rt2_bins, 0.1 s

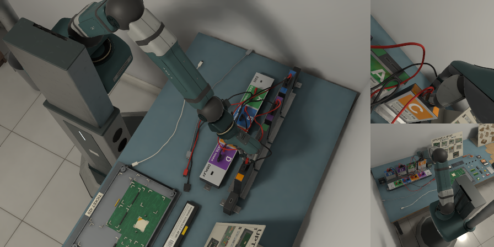R -24 -628 177, -15 -12 -98, 3 -99 11, 0, tips 15 38 124, 16 55 126, 7 45 62. Base. Camera -507 -782 1431, 35 28 -89, 49 -87 -7

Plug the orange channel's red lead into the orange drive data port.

0 127 128 128 127 126 125 255 128 128 128 128 128 128 128 128 128 128 128 128
